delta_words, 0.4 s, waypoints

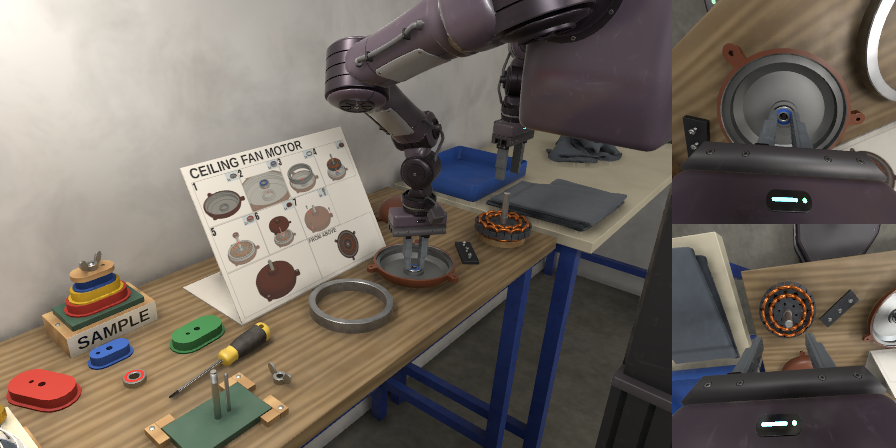R 404 410 1226, -1 100 0, -70 0 -71, 61. L 169 550 1033, 0 100 0, -99 0 -16, 19. Base. Camera 577, 0 41 91, 100 -1 0

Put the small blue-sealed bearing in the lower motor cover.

R left 1 down 1 away 3 tipaway 0 L left 8 up 26 near 5 tipaway 0 B500500500
